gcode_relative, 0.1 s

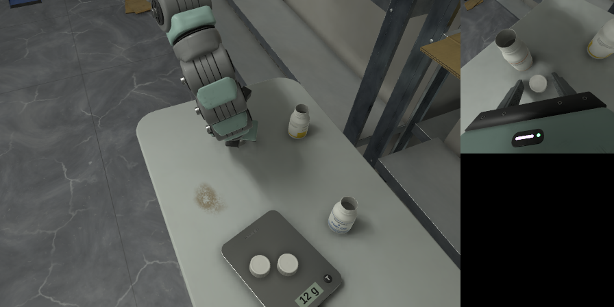R 536 -247 22, 12 56 -82, 98 -21 0, 70. Base. Camera 479 -906 759, 3 63 -78, 100 -6 0

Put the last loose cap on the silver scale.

G91 G1 X0.0 Y0.0 Z0.0 A0.0 B0.0 C0.0 S35.7
